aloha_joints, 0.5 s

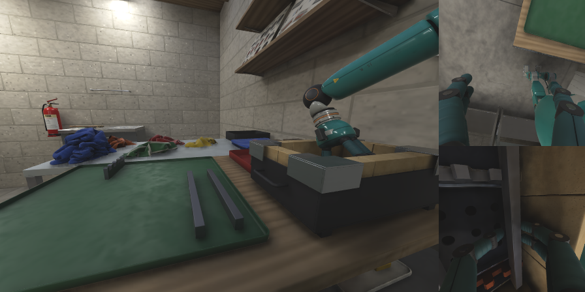R joints 104 93 -109 91 -62 91 22, 346 -465 61, -51 10 -85, -84 17 52, 26, tips 0 -22 145, 12 21 147, -12 21 147. L joints 112 114 -59 125 -55 108 -46, 301 364 303, 0 0 -100, 0 -100 0, 126, tips 0 75 145, 12 -74 147, -12 -74 147. Torso joints 436. Base. Head -26 12. Camera 188 -40 207, 88 -43 -20, -43 -90 0
[1.960, 1.985, -1.035, 2.174, -0.967, 1.878, -0.800, 1.00, 0.000, 0.075, 0.145, 0.012, -0.074, 0.147, -0.012, -0.074, 0.147, 1.819, 1.629, -1.901, 1.586, -1.075, 1.594, 0.385, 0.20, 0.000, -0.022, 0.145, 0.012, 0.021, 0.147, -0.012, 0.021, 0.147, 0.436, 0.000, 0.000, 0.000, -0.449, 0.202]

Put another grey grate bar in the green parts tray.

[1.961, 1.984, -1.034, 2.174, -0.967, 1.879, -0.799, 1.00, 0.000, 0.075, 0.145, 0.012, -0.074, 0.147, -0.012, -0.074, 0.147, 1.831, 1.703, -1.884, 1.685, -1.137, 1.504, 0.423, 0.20, 0.000, -0.021, 0.145, 0.012, 0.020, 0.147, -0.012, 0.020, 0.147, 0.436, 0.000, 0.000, 0.000, -0.447, 0.201]
